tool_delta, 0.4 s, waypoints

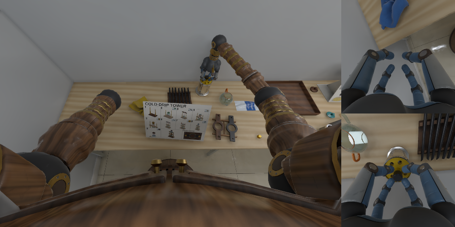R 277 773 701, 0 100 0, -64 0 77, 37, tips 0 -29 179, 29 0 179, 0 29 179, -29 0 179. L -615 739 92, -32 87 36, 92 19 35, 38, tips 0 29 179, 29 0 179, 0 -29 179, -29 0 179. Base. Camera 951, 0 89 45, 100 0 0

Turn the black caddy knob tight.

R500500500500500410499t500500501i500500500m500500499r499500500 L500500500500500500500t500500500i500500500m500500500r500500500 B500500500
